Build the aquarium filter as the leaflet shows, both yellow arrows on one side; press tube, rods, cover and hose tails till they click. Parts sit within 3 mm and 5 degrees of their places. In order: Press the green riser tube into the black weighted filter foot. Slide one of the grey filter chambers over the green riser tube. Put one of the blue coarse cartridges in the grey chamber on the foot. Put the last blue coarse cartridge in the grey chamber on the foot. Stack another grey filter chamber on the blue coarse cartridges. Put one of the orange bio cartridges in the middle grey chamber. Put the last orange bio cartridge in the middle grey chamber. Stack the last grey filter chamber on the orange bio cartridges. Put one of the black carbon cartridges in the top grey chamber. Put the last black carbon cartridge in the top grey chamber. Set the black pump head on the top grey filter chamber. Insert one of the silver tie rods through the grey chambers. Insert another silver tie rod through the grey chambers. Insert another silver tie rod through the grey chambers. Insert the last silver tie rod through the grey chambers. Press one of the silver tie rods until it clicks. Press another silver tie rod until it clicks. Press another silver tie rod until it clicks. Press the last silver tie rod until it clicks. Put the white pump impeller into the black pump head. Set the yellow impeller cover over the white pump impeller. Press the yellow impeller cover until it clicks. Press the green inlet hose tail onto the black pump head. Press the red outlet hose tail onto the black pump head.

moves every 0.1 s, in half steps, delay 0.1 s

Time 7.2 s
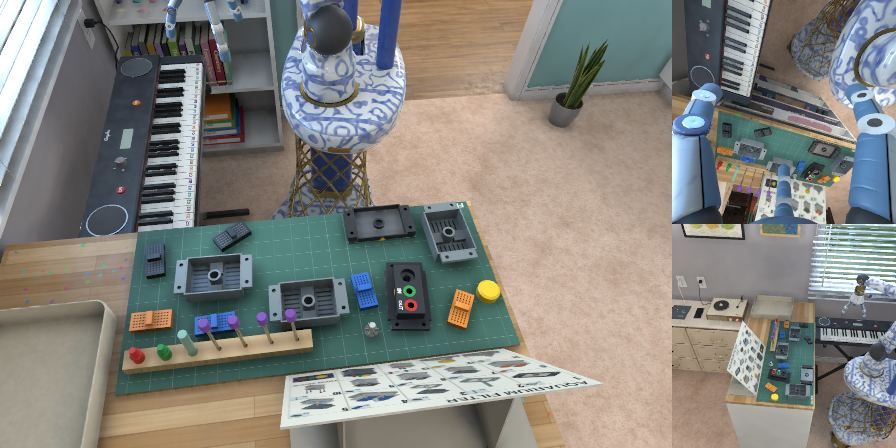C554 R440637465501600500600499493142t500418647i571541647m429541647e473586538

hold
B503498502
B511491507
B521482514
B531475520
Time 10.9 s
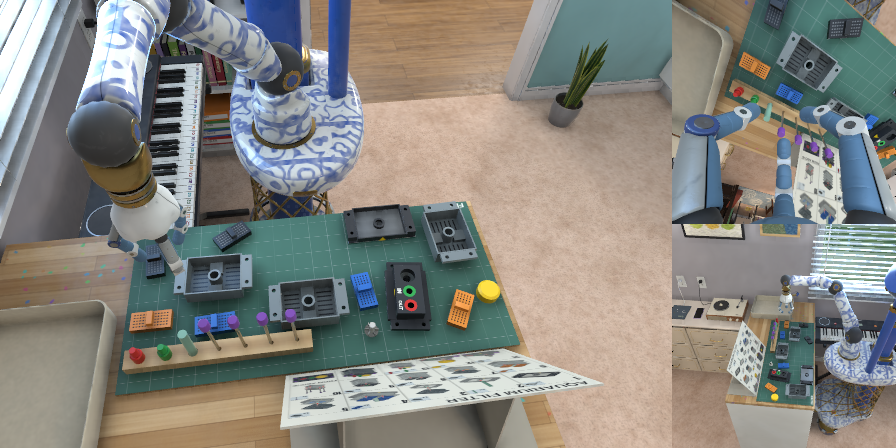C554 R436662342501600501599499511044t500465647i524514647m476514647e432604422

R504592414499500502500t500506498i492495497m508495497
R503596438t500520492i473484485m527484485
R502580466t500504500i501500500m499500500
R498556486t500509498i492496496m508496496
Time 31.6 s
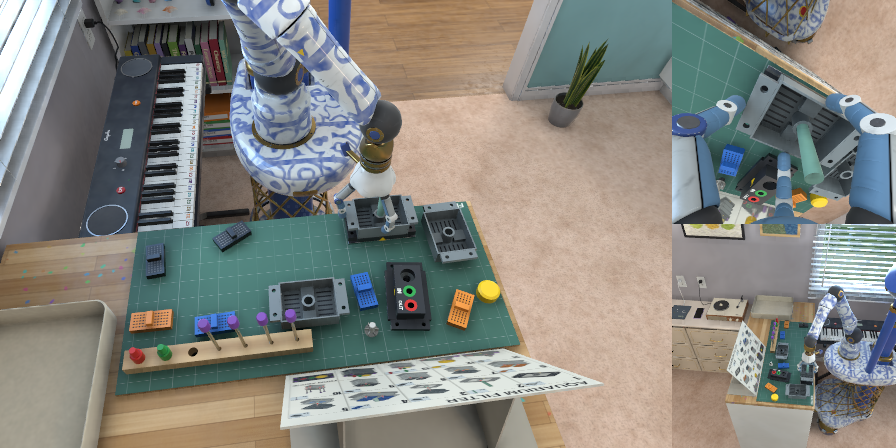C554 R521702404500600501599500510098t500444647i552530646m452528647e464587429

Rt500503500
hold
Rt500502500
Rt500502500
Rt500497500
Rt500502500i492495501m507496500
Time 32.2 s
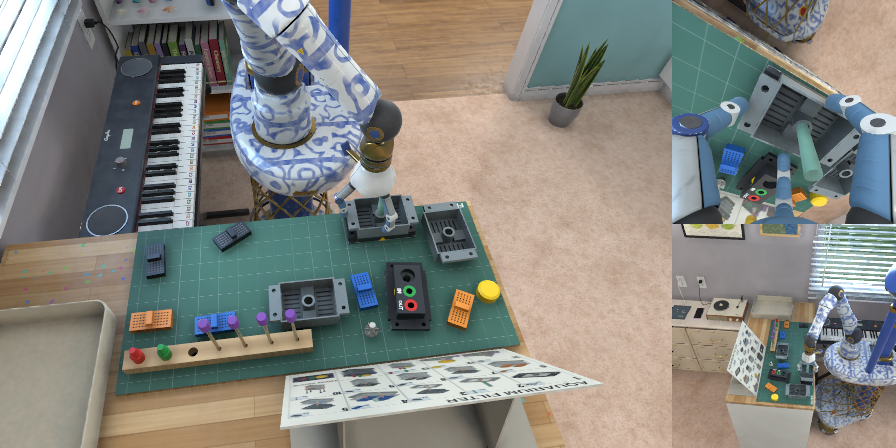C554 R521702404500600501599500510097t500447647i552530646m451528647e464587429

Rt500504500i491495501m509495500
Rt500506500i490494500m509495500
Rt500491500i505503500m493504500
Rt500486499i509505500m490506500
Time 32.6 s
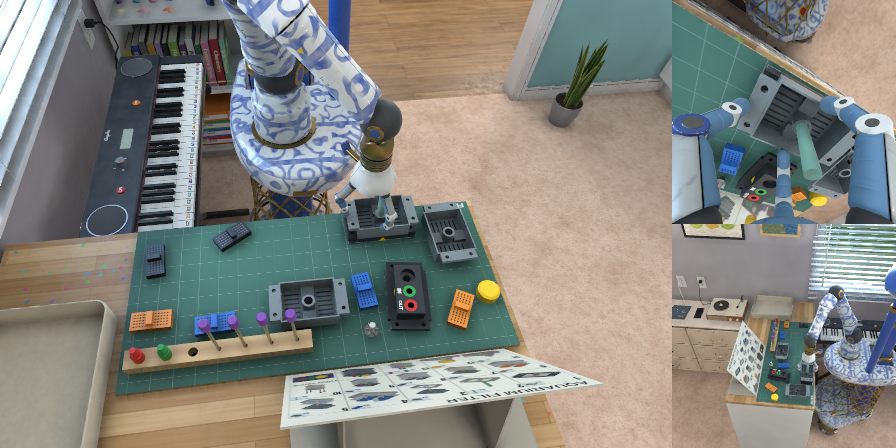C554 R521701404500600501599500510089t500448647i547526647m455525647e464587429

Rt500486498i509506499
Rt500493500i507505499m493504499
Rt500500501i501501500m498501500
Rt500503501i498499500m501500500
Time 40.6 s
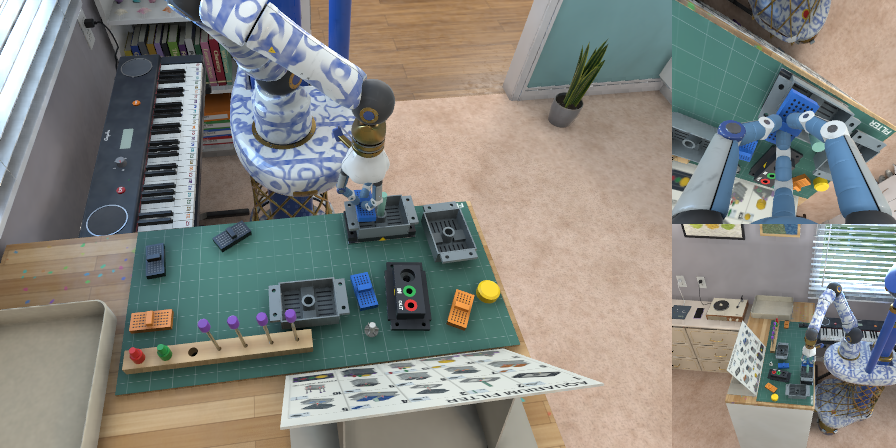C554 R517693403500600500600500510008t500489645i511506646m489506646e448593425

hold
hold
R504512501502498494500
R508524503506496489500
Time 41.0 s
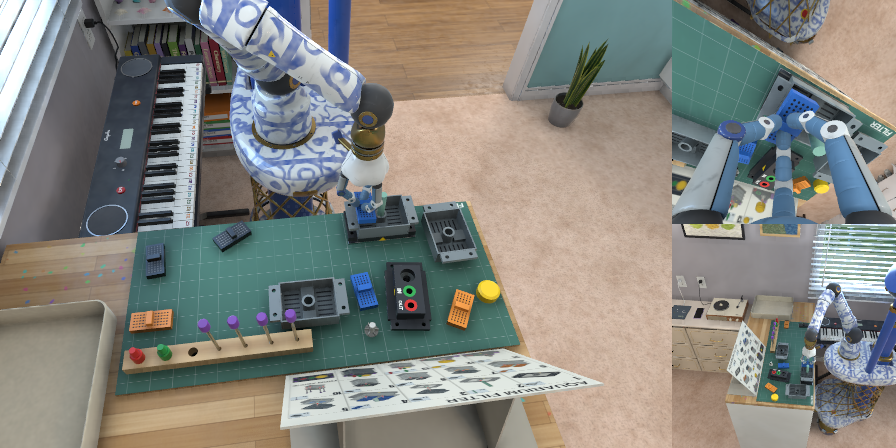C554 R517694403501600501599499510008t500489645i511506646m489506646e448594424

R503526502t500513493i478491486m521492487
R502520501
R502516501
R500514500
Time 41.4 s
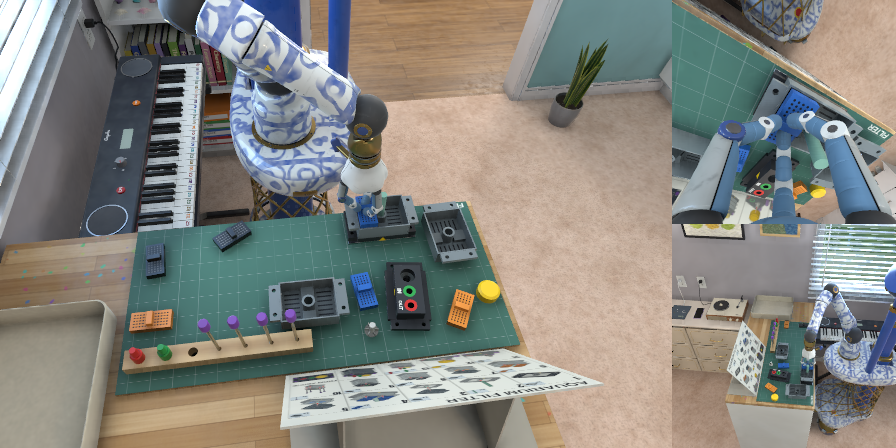C554 R518699404505600503599495512008t500489645i511506646m489506646e447596421

R498510499
hold
hold
hold
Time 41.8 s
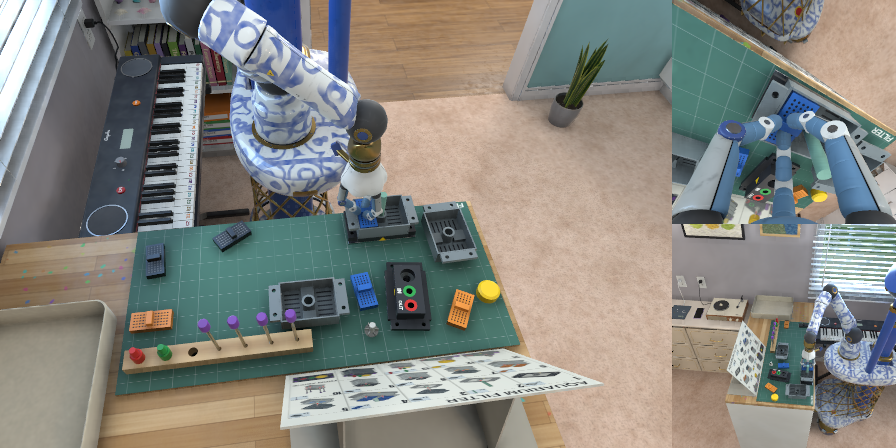C554 R518701404505600503599495511008t500489645i511506646m489506646e448597421

Rt500494498i499500500m501500500
Rt500491501
Rt500485504
Rt500485504
Rt500485503
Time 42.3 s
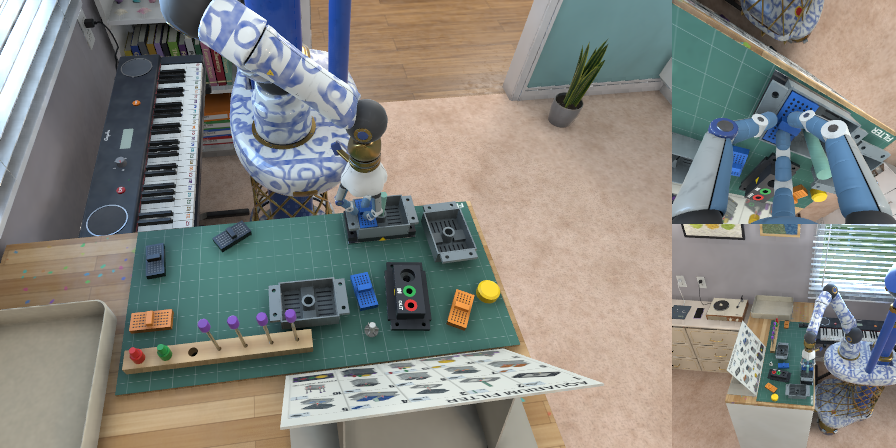C554 R518700404505600503599494511017t500479647i513506647m488506647e448597421

Rt500485503m502500500
Rt500485502i498500500
Rt500484502
R497502500
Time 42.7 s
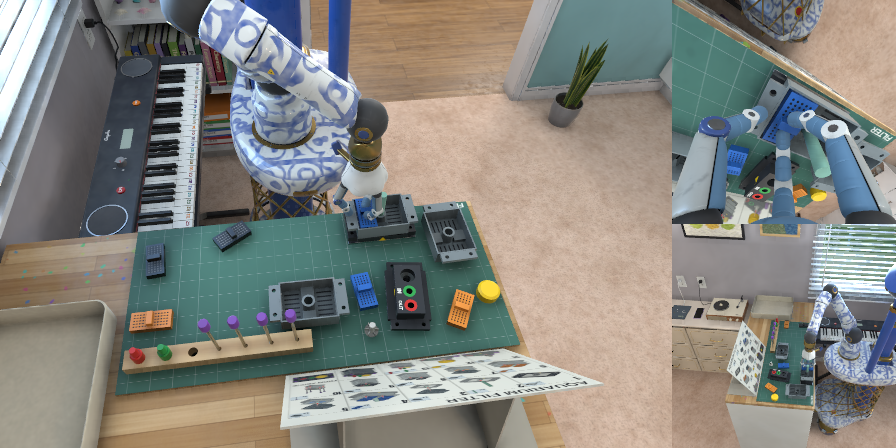C554 R518700404505600503599495512026t500466649i513506647m487506647e448597421

hold
Rt500484500
Rt500484499i498500500m501500500
Rt500498498i499500500
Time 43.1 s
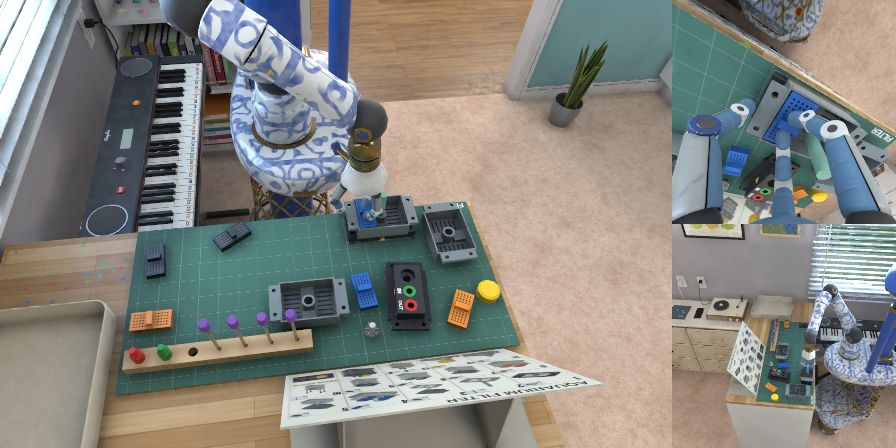C554 R518700404505600503599495511039t500447650i513506648m487506648e448597421

Rt500495497
hold
hold
hold
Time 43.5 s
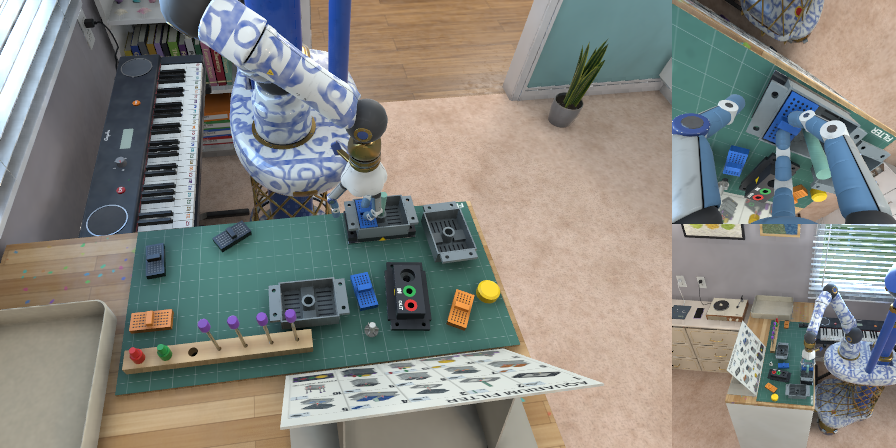C554 R518700404505600503599495511044t500440647i513506648m487506648e448597421

Rm501500500
Ri499500500
hold
hold
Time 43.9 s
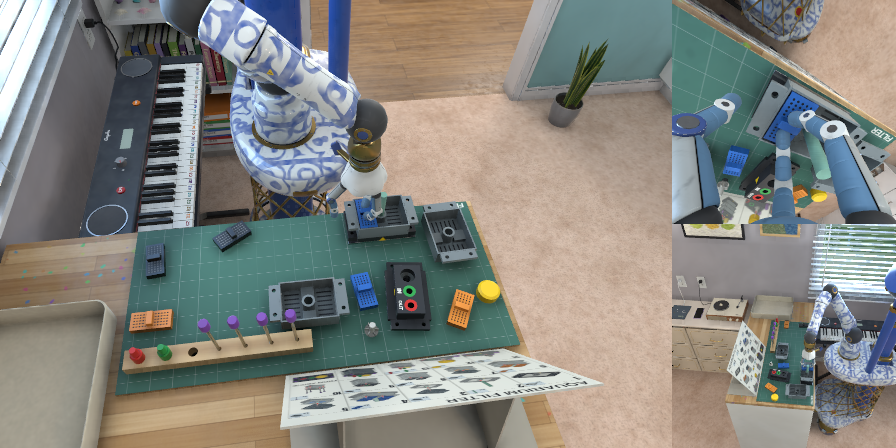C554 R518700404505600503599495511045t500439647i513507648m487506648e448597421

hold
R500510500
R500520500
R502524501
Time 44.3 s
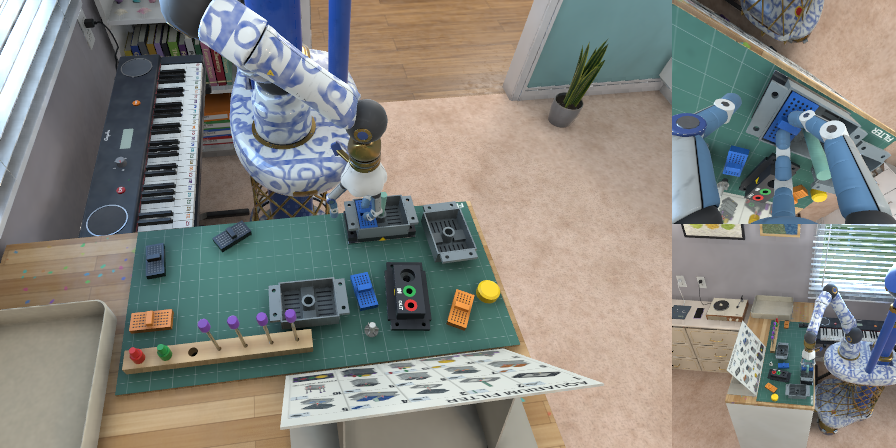C554 R518702404505600503599495511045t500439647i513507648m487506648e448597420

R502520501
R500512500
hold
hold
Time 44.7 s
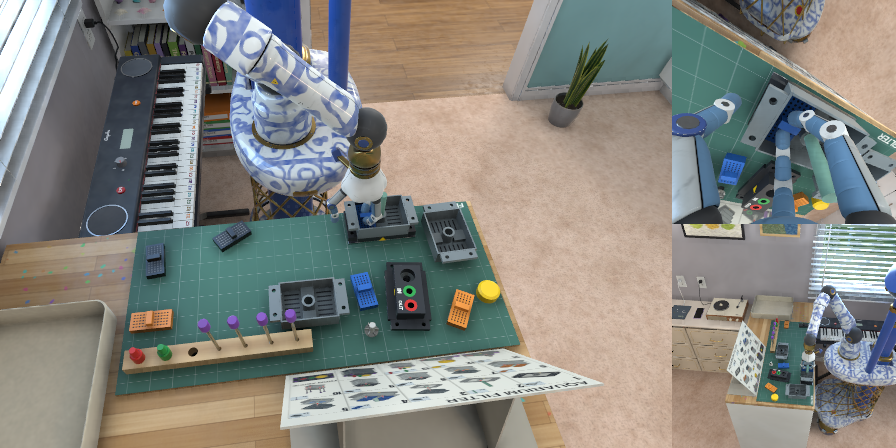C554 R518705404505600503599494511044t500439647i513506648m487506648e449598418

Ri505503500m495503500
hold
Ri505502499m495502499
Ri506503500m495502499
Ri508504501m494503500
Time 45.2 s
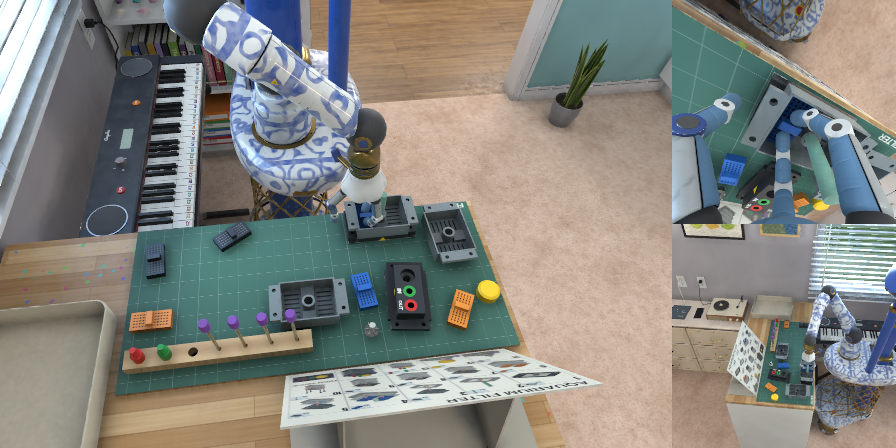C554 R518706404505600503599495511050t500439647i517508647m483508646e449598418

Ri507504503m493504502
Ri503502502m497502502
Ri498499501m500500501
R500502500i496497500m502498501
Ri496497501m504497501
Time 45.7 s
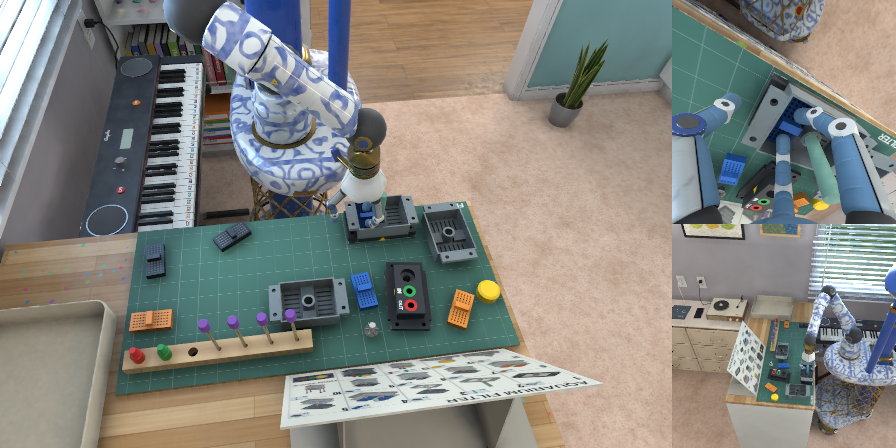C554 R518705404505600503599494511055t500439647i520510648m480510647e449598418

Ri496497501m505497501
Ri497498501m503499501
R500500500t500506500i503504498m497504499
R500478500t500512500
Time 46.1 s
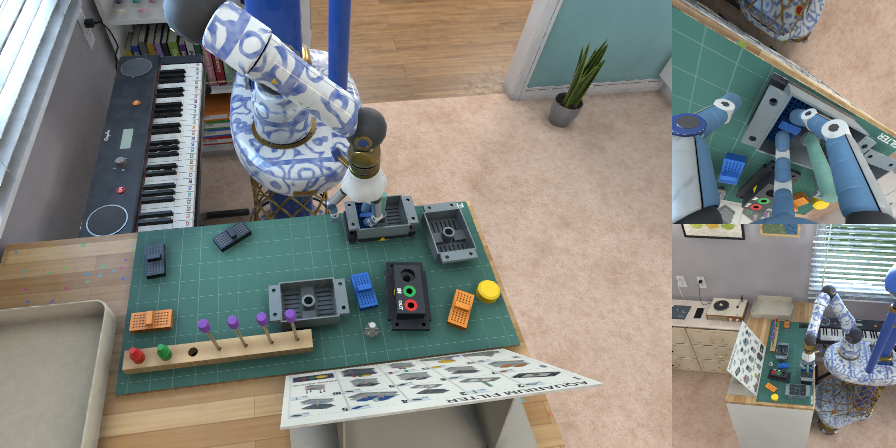C554 R518705404505600503599494511047t500439647i515507649m484507648e449598418

R498450499500502500500t500515499
R492428491500516500500t500512499m498502499
R487422477500534500500t500511500
R483446466502558501500t500512500
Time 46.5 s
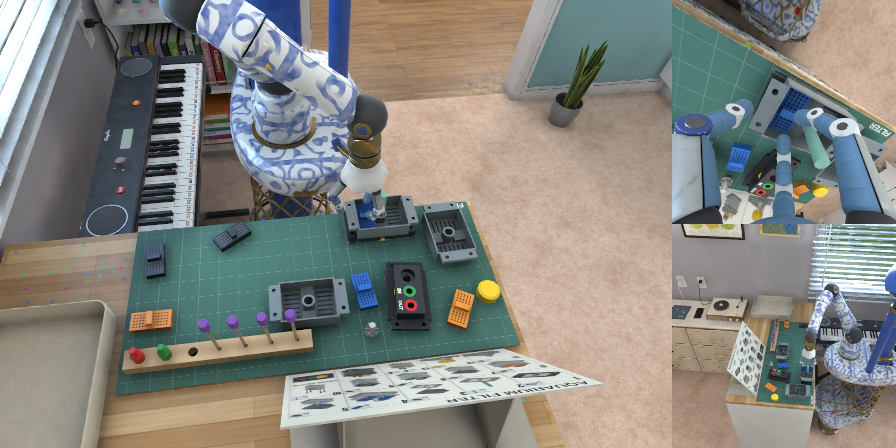C554 R517694402506600502600494503044t500455646i519511647m480511647e446593427

R481478462500574503500t500512500
R483496461500580503500t500512500
R485502465500582503500t500512500
R487504464499582502500t500510496i486492493m514492493
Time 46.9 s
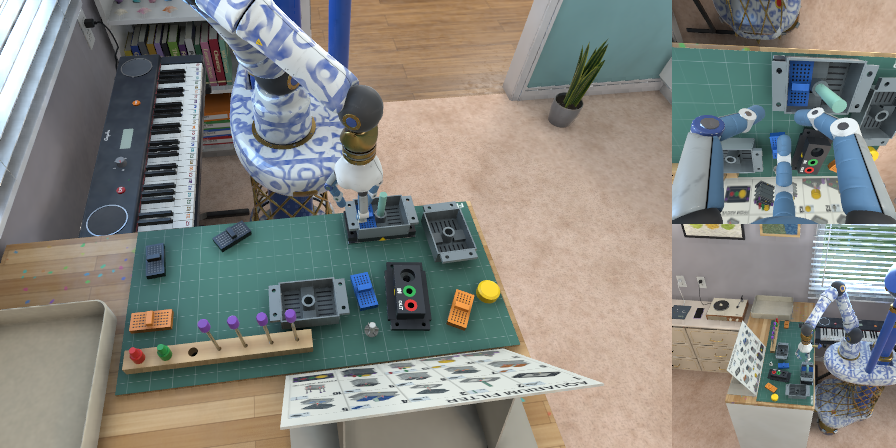C554 R513689394504600500587496450034t500470647i520511647m480512646e451588433

R490504464499582502500t500501500i501500500m500500501
R490504464499582502500t500503499i498499499m502499499
R493504464502580501500t500514495i487493492m513492492
R497504465502580501500t500500501i504503501m496502501
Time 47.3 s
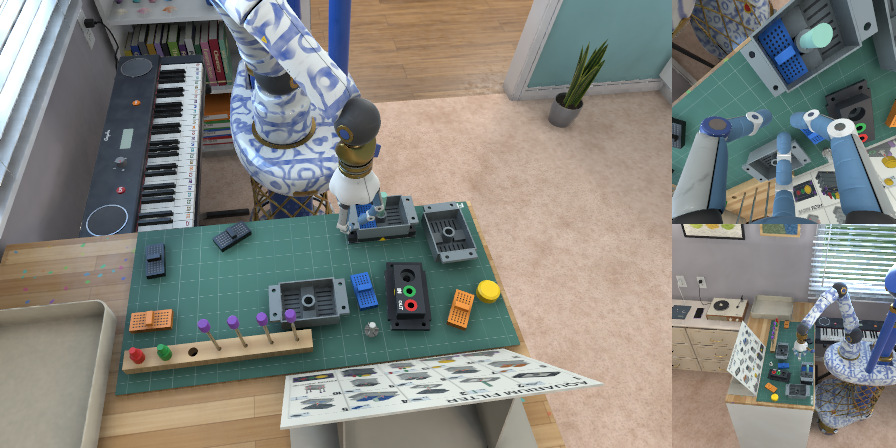C554 R511690386502600498541498409022t500477645i515509645m485509645e458586433

R500506462499582502500t500496503e515508478
R503504461499582502500i511506505e504516470
R506504464500582500500t500498501m495503502e493524461
R510504465500582500500i502501501e491528460
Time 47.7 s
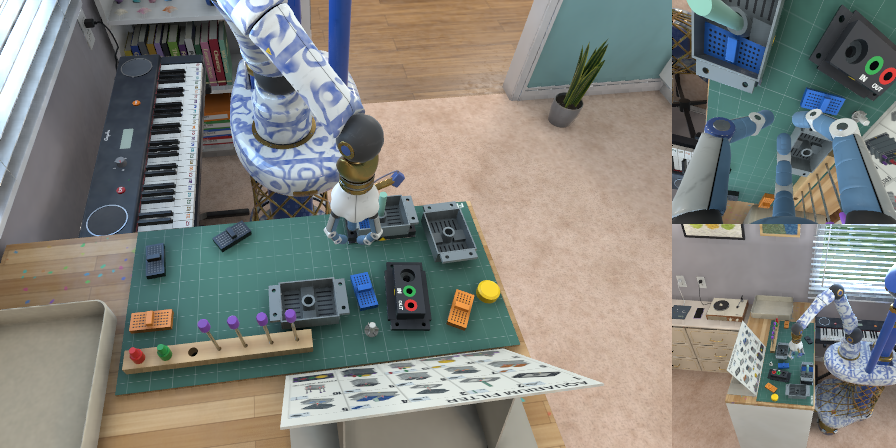C554 R511691378500600499481499402028t500477647i519511646m481511646e459590426

R513504464500582500500e497528462
R515504466500582500500e501526463
R519506466498582499500e501528463
R524510460498582499500e502536456
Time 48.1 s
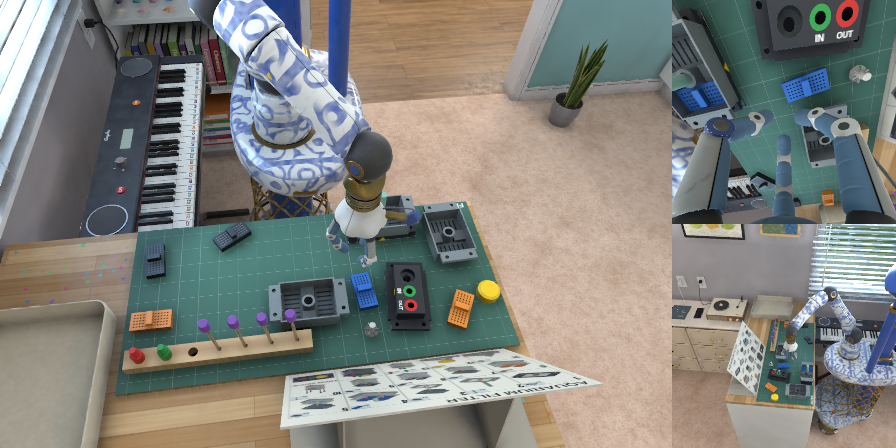C554 R514692370500600500428500431029t500477647i520511646m480511646e459596417

R525514456498578499500e503544451
R520526465498558499500e505540458
R512536479498534499500e505534468
R506530489500514500500e499524479
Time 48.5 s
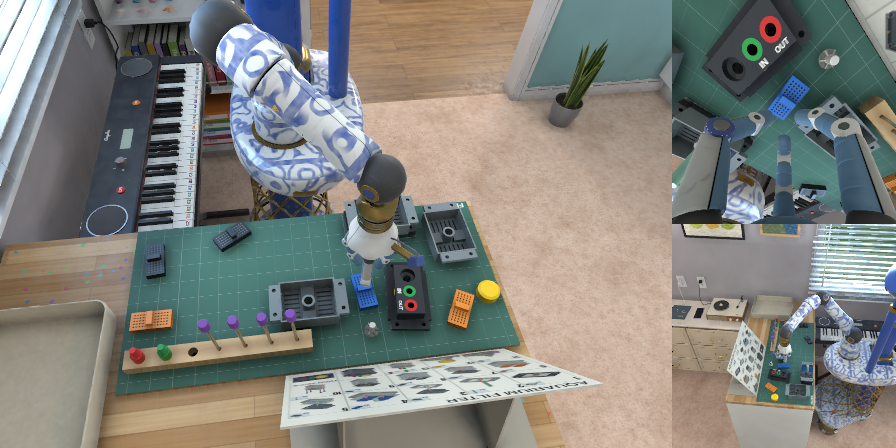C554 R519697362500600500404500473030t500477647i520511646m480511646e460605408

R502518497500504500500e494518485
R500510500
hold
R500502500
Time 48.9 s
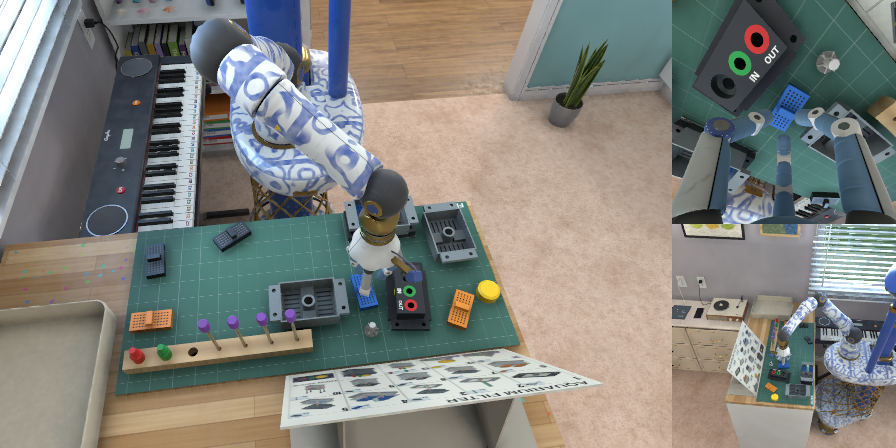C554 R519701361500600500403500477030t500477647i520511646m480511646e459608406

hold
hold
hold
R499518504498502499500
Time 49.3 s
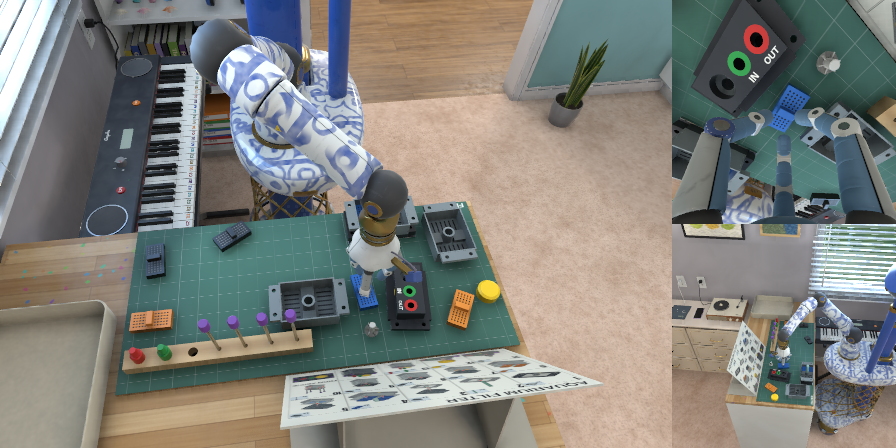C554 R519701361500600500403500477030t500477647i520511646m480511646e459608406

R499538507
R499538507
R500528503
R499522502
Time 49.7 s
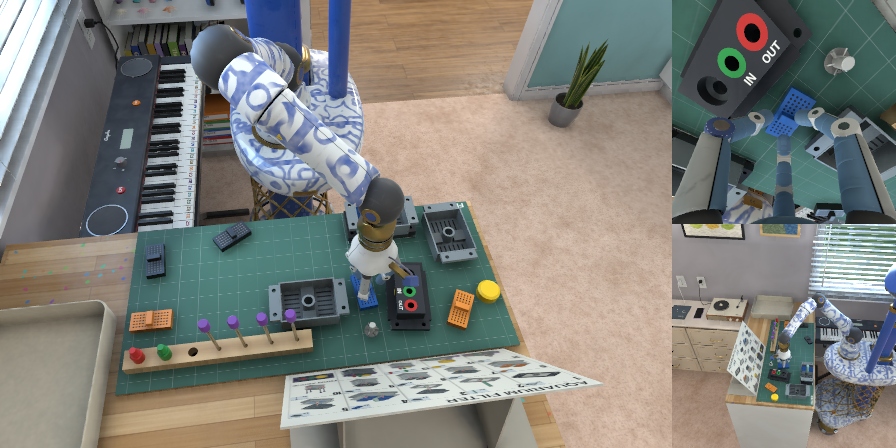C554 R519708363501600500402501478030t500477647i520511646m480511646e459610404

R500518500e493516489
Re492514491
R500502500
hold
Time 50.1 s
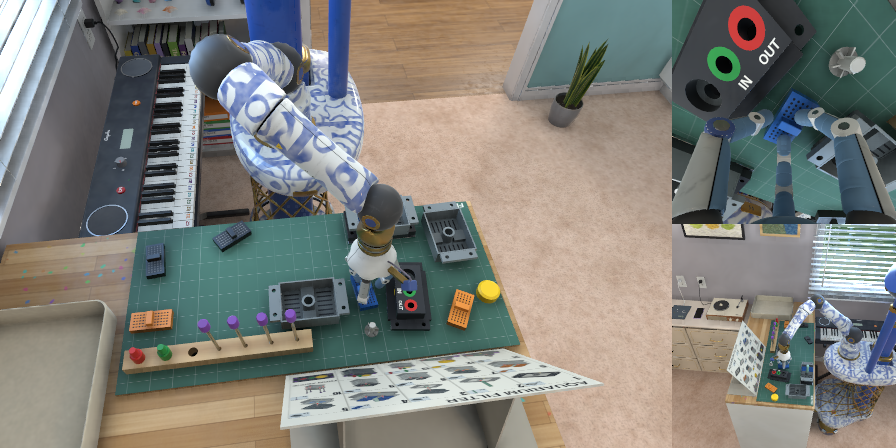C554 R519710363501600500403501478030t500477647i520511646m481511646e458612403

hold
Rt500503500i498499500m502499500
Rt500505500i496498500m504498500
Rt500505500
Rt500505500i496497500m504498500
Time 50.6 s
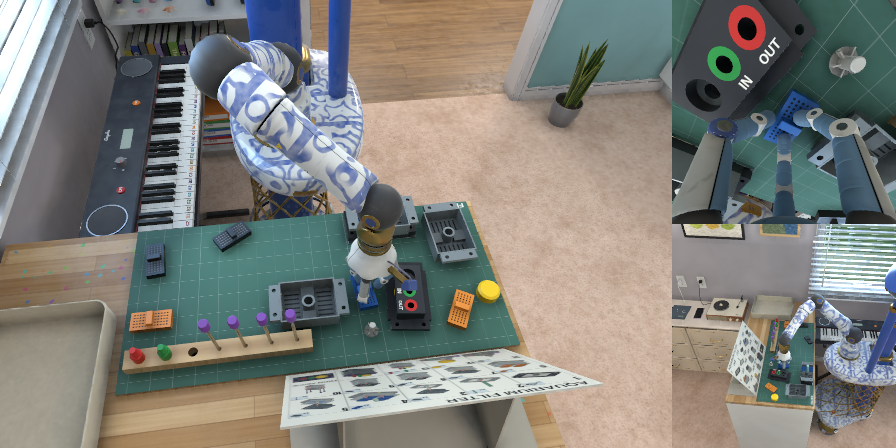C554 R519710363501600500402501478022t500482647i517510646m483510646e458612403

Rt500505500i496497500m504498500
Rt500505500i496497500m504498500
Rt500505500i496498500m504498500
Rt500501500i500500499m504497500
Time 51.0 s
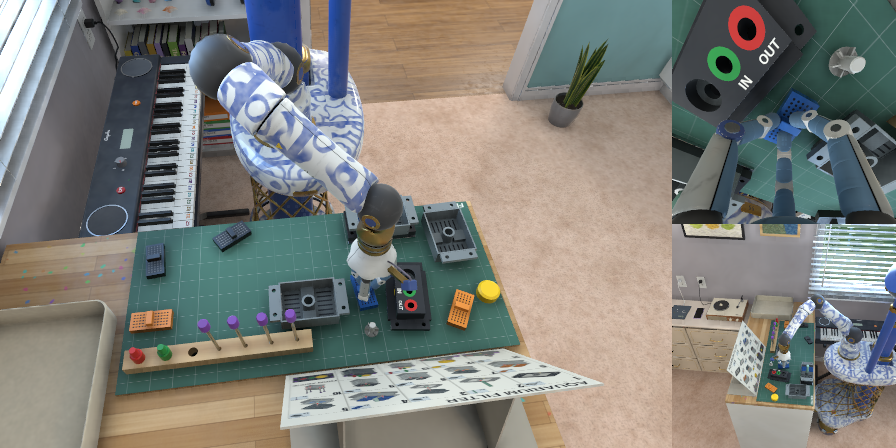C554 R519710363501600500402501478013t500487647i513508647m488508647e458612403

Rt500501500i499499500m500499500
Rt500507496i491495495m507496495
Rt500514493i483491491m514492491
hold
R500496500t500510495
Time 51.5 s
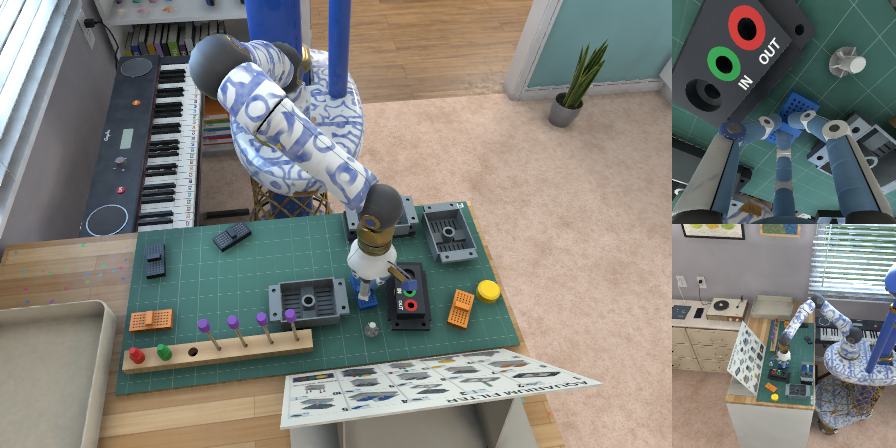C554 R519710363501600500402501478008t500490646i512506646m489506645e458612403

R500474500
R500444503m514493492
R505412517500502500500
R514390531500506500500t500510495i484492491m515493492
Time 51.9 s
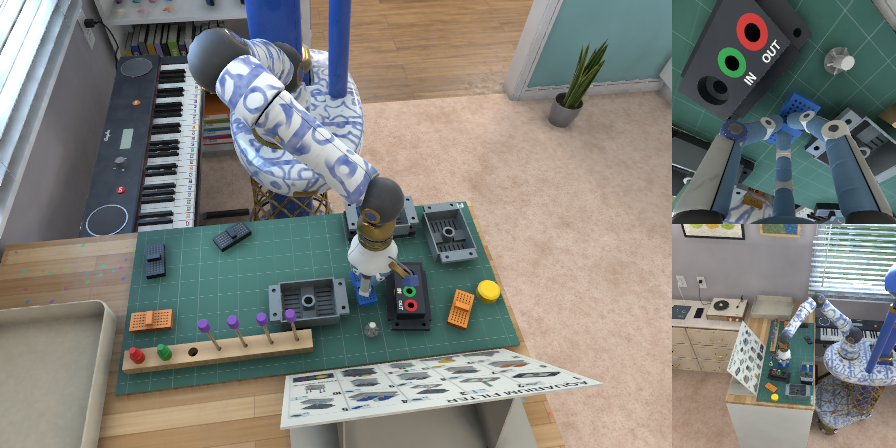C554 R519702363501600500402501478008t500490646i512506646m489506645e457606407

R525384553500508500500t500511494i482491490m517492490
R532390572502508501500t500513493i480490488m519491489
R538402587502508501500t500514492i479490487m520491488
R542414595502508501500
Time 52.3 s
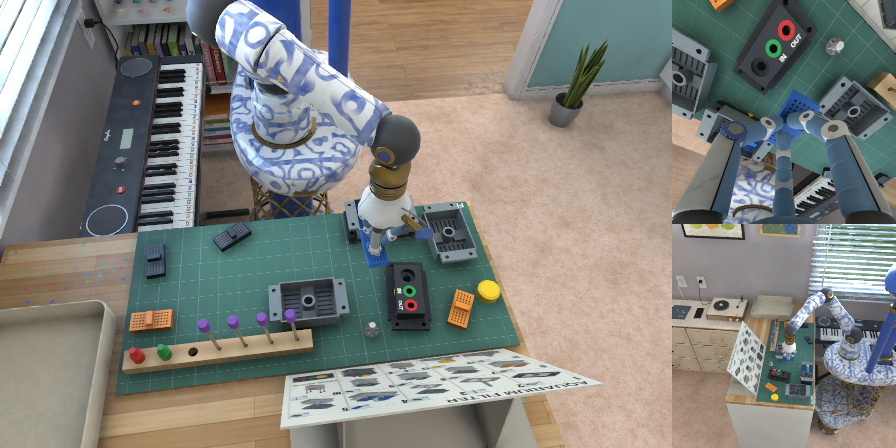C554 R525678376501600499401501484007t500491646i512506646m489506645e460593421

R546434603503508500500
R548458604503506500500
R540504591
R532550572e519496505
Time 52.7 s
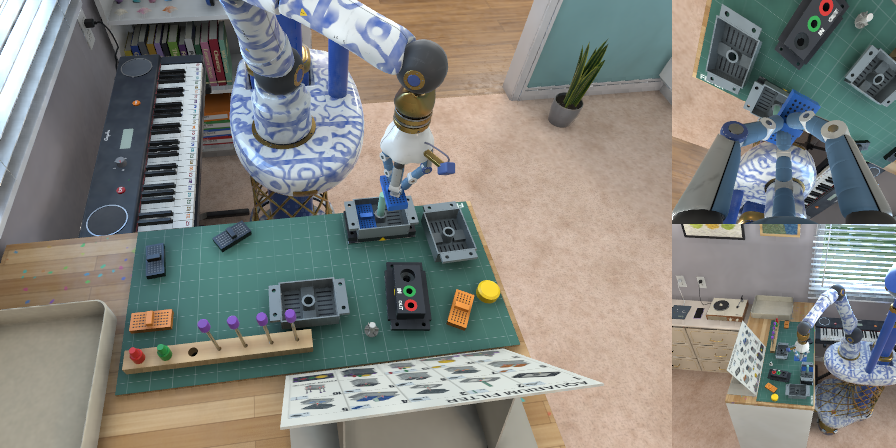C554 R535667397500600499401500489007t500491645i512506646m489506645e465585434

R522588543501500498500e519510476
R513604523e521520461
R506590512
R502562504
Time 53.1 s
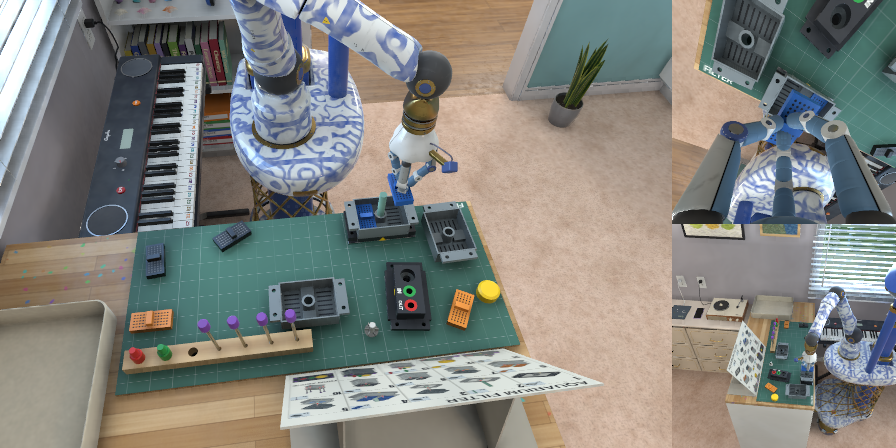C554 R539685406500600500401500489007t500491645i512506646m489506645e469588427

R500536500
R498520499i478491486m520492487
R500512500t500510494i481493489m518494490
R500506500t500508496i484495491m515496492
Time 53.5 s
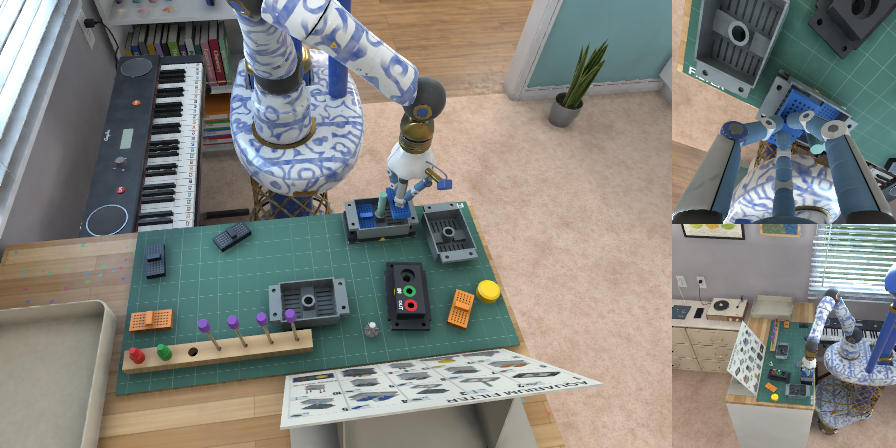C554 R539693406501600500401501489007t500491645i512506646m489506645e471590424

hold
Rm515495492
hold
hold
R500514500498502503500
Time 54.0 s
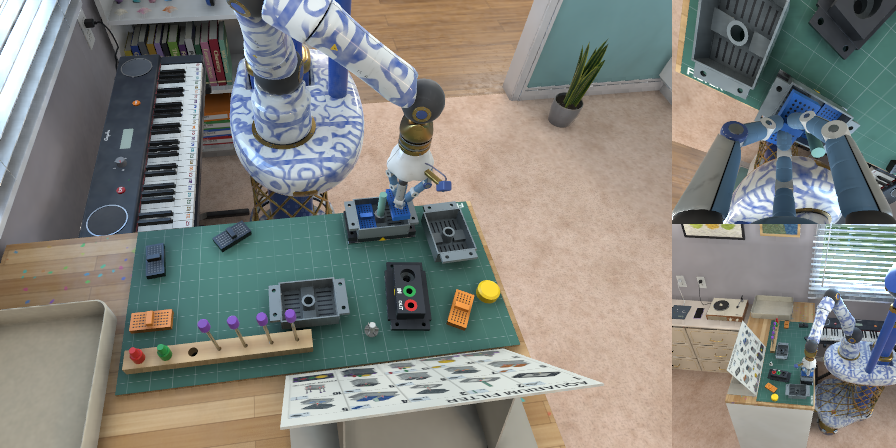C554 R539693406501600500401501489008t500491646i512506646m489506646e471590424

R500528500497504508500e511518473
R500530500e503528461
R498524499499500502500e496524466
R499512502e496514482
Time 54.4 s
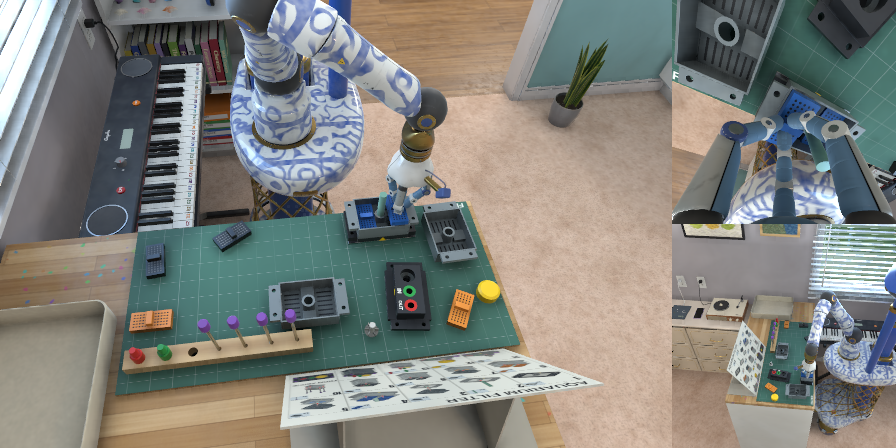C554 R539699406497600498401497490008t500491646i512506646m489506646e472594418

hold
R500500500
Rt500507496i483495490
Rt500494499i500500501m501499501
hold
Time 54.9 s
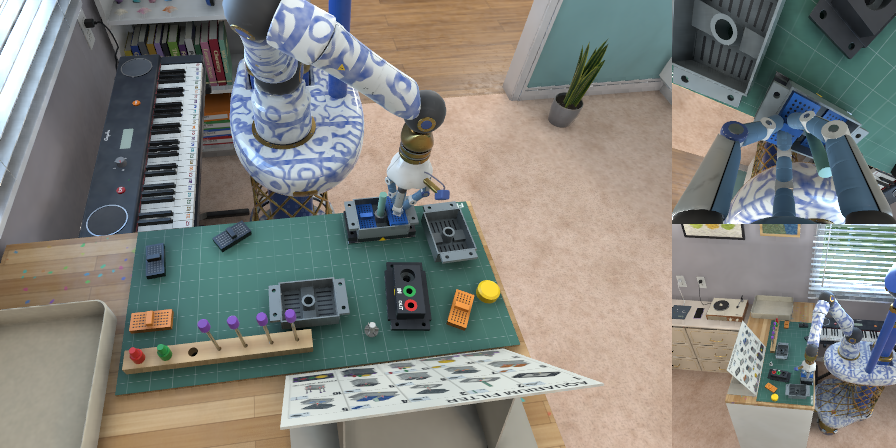C554 R539700406497600498401497490008t500490646i512506646m489506646e472595417

Rt500494499
Rt500493499i498500499m502500499
Rt500490501
Rt500488502
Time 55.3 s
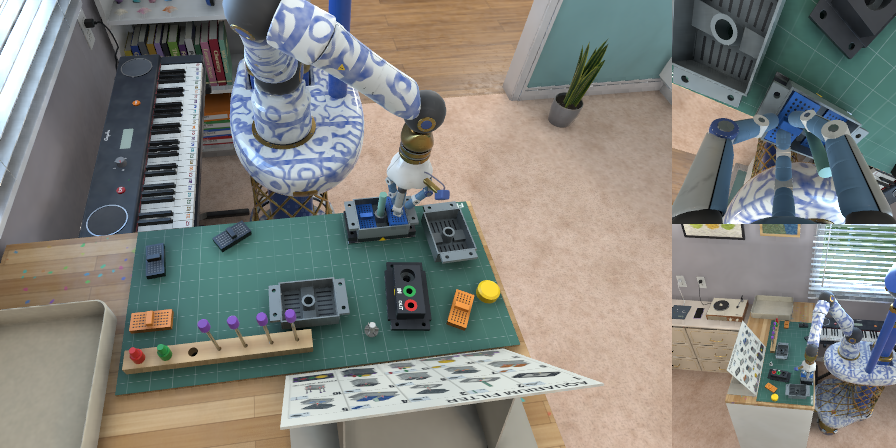C554 R539700406497600498401497490016t500481644i514507647m488506647e472595417

Rt500487503m501500500
Rt500487502i499500500
hold
hold
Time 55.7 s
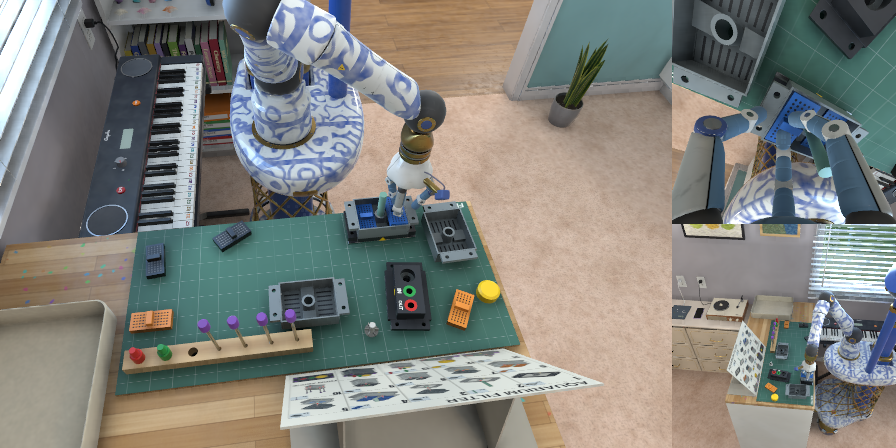C554 R539700406497600498401497490027t500465647i514507647m488506647e472595417

Rt500489500
Rt500489499m501500500
Ri499500500
Rt500494499
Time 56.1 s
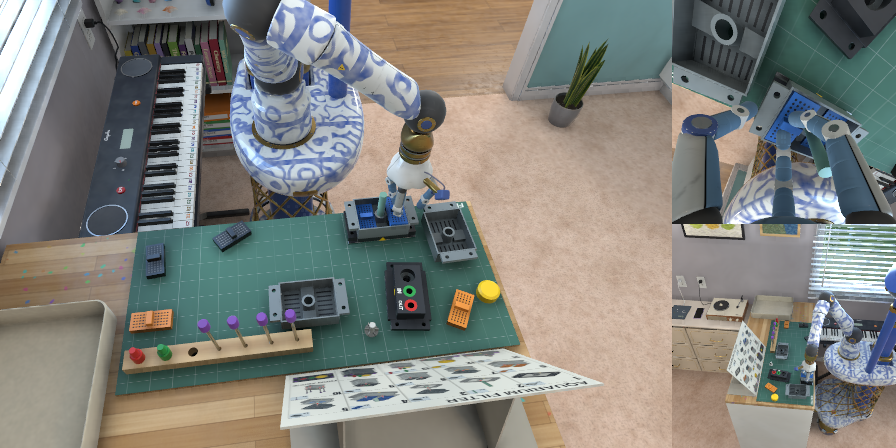C554 R539700406497600498401497490035t500454647i514507648m487506648e472595417

hold
Rt500498500m501500500
Ri500501500
hold
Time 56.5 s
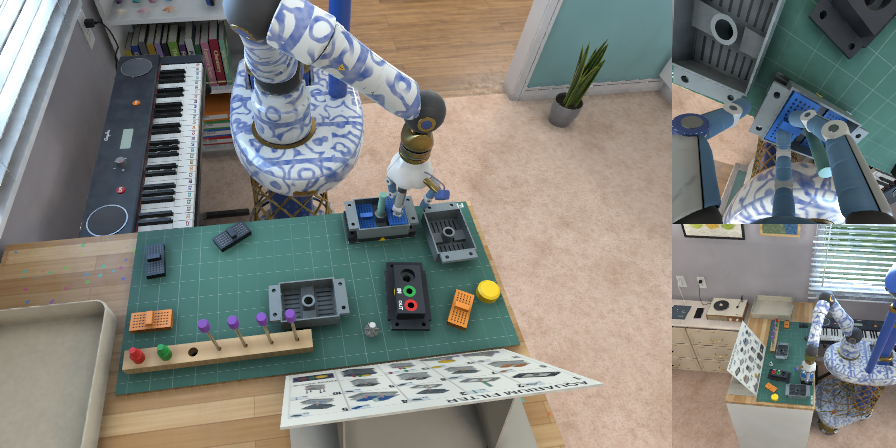C554 R539700406497600498401497490038t500450646i514507648m487507648e472595417

hold
Rm500499500
hold
hold
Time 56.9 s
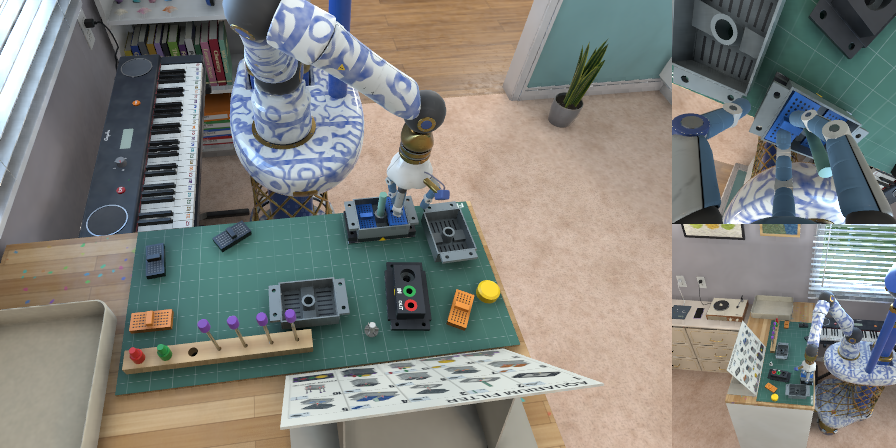C554 R539700406497600498401497490038t500450646i514508648m487506648e472595417

hold
R500500500
R500508500e500506500
R500520500e500520500
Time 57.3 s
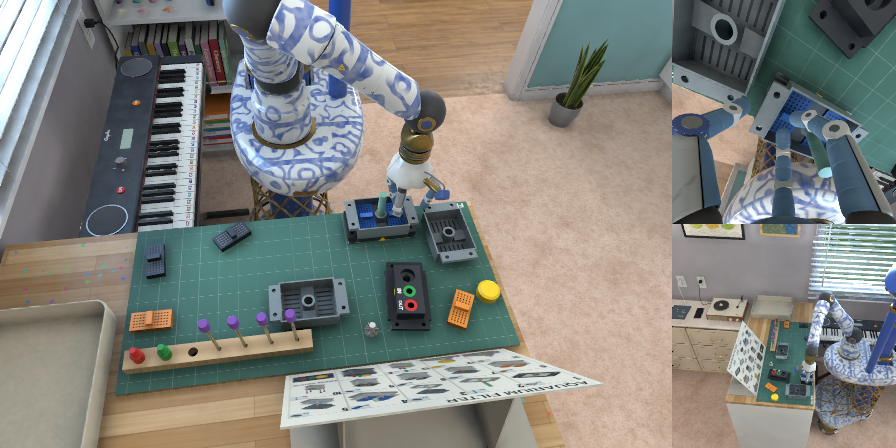C554 R539700406497600498401497490038t500450646i514508648m487506648e472596417

R500526500e499528502
R500522500e499524502
hold
Rt500499501
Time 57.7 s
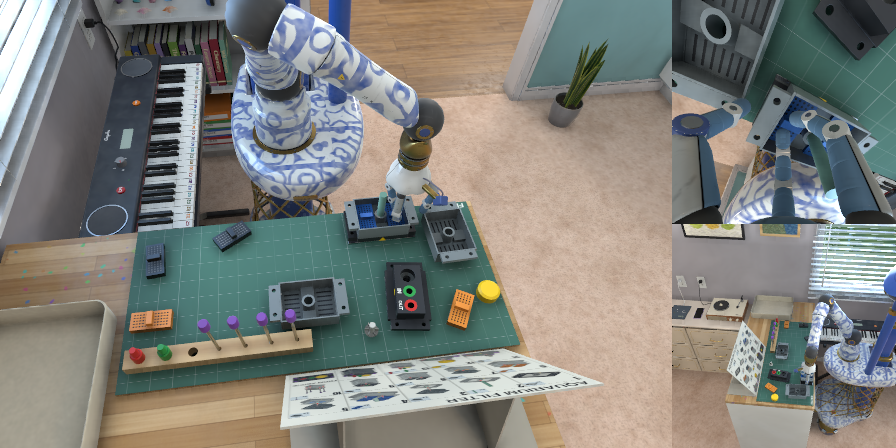C554 R539704406498600498401498490038t500450646i514508648m487506648e472600417

hold
Rt500498502
hold
Ri504503499m496504499
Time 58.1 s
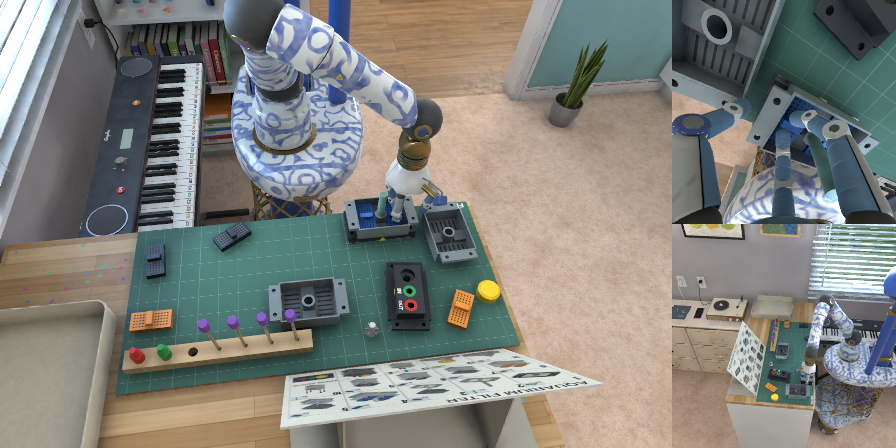C554 R539704406499600498401498490038t500450647i514508648m487506648e471600418

Rt500497500
Ri504503499
Rt500497499i503502500m495503500
Rt500497499i502501500
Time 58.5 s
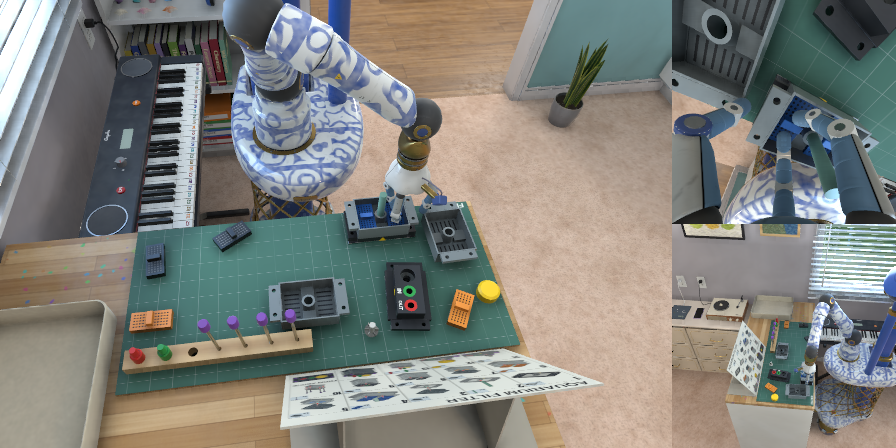C554 R539704406499600498401499490044t500450647i518511647m484509647e471600418

Rt500497499
Rt500497499
hold
Rt500498501
Rt500499503
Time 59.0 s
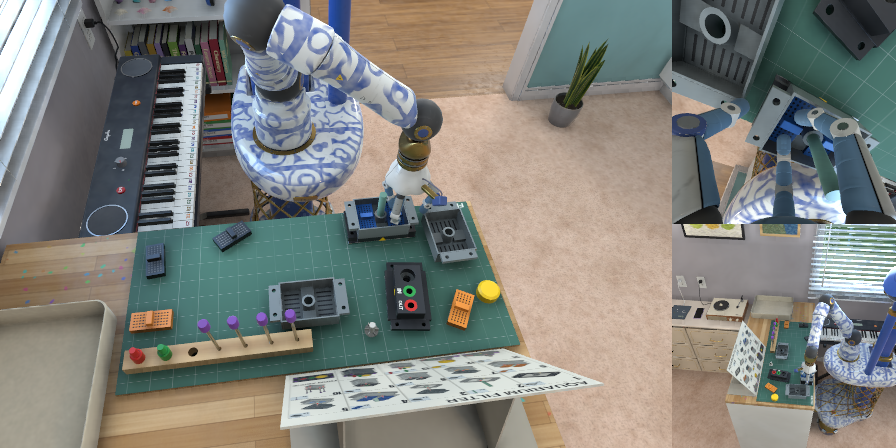C554 R539705406498600498401498490048t500449645i519511647m480511647e471600417

Rt500502503
Rt500502503
hold
R497502500t500511499i515508500m485509500
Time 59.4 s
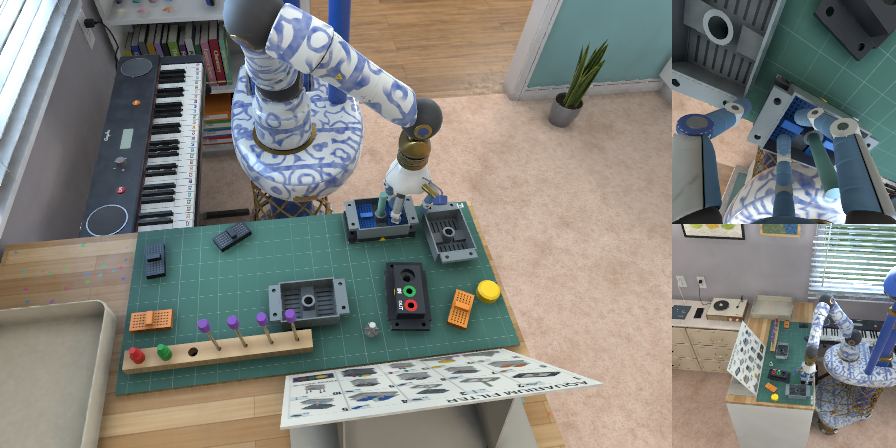C554 R539704406499600498401499490047t500450648i519511647m480511647e471600418

R497488500t500507498i520511500m480511500
R500464500t500499497i522513499m478513499
R500436500t500487499i520512499m479512499
R497422500t500482500i519511499m480511499
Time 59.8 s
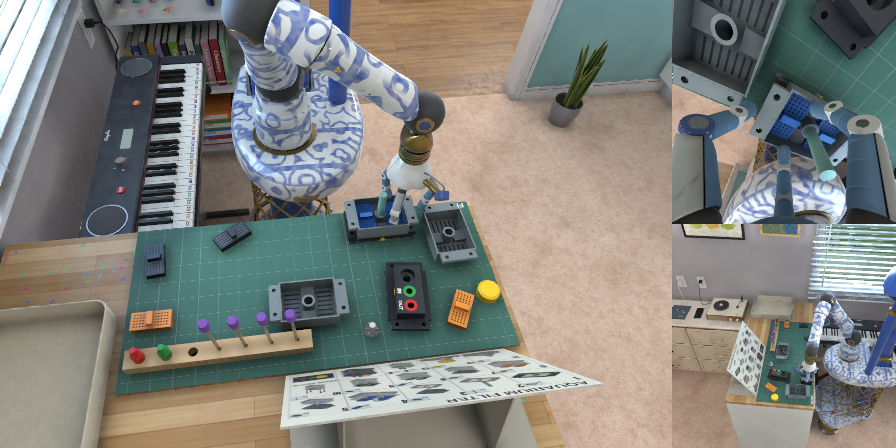C554 R539696406498600498401498490082t500451646i542525647m457525647e469597421

R498424499t500484501i514508500m486508500e482482529
R500434500t500490500e485488522
R500456500e492492514
R500476500e498496506
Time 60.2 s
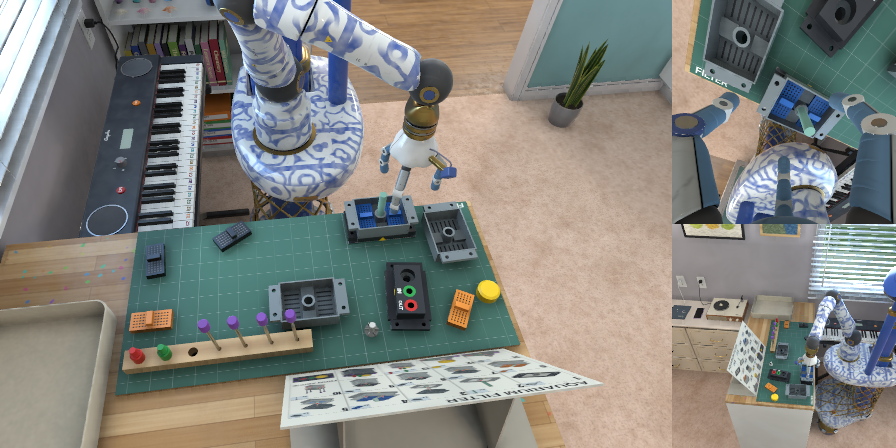C554 R539683406498600498401497490113t500436647i556532647m444532647e466594427

hold
hold
hold
R500498500
R500492497498498499500
